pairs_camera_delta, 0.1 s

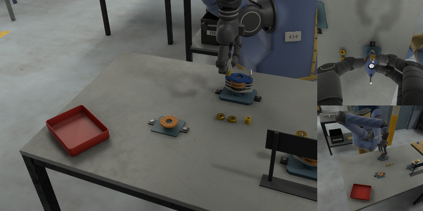R 226 -125 1247, 9 80 59, 41 -57 71, 25, tips 0 -24 158, 15 23 160, -15 23 160. Base. Camera 773, -8 -80 -59

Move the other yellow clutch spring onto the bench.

position x=+0 y=+17 z=+22 rotation rx=+0.7 ry=-0.2 rz=+0.0 grip=+1 thumb thumb_x=+0 thumb_y=+0 thumb_z=+0 index index_x=+0 index_y=+0 index_z=+0 middle middle_x=+0 middle_y=+0 middle_z=+0 | base forward=+0 left=+0 turn_left=+0.0
